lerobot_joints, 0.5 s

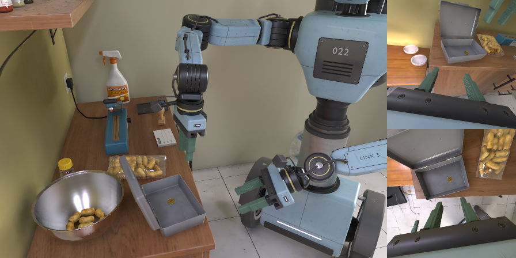R joints 98 38 -107 76 94 -78 73, 562 -273 168, 9 -6 -99, -58 -82 0, 42. L joints 71 15 -103 76 30 -12 49, 557 -101 74, 48 -74 -48, -84 -54 -1, 60. Torso joints 55. Camera 1113 117 613, -73 -48 -49, -55 84 -1
{"right_j1.pos": 98.3, "right_j2.pos": 37.5, "right_j3.pos": -107.5, "right_j4.pos": 76.1, "right_j5.pos": 93.6, "right_j6.pos": -77.7, "right_j7.pos": 73.1, "right_grip.pos": 38, "left_j1.pos": 71.4, "left_j2.pos": 14.7, "left_j3.pos": -102.8, "left_j4.pos": 76.4, "left_j5.pos": 29.8, "left_j6.pos": -11.5, "left_j7.pos": 48.9, "left_grip.pos": 55, "t1.pos": 54.8}

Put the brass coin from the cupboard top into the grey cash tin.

{"done": true}
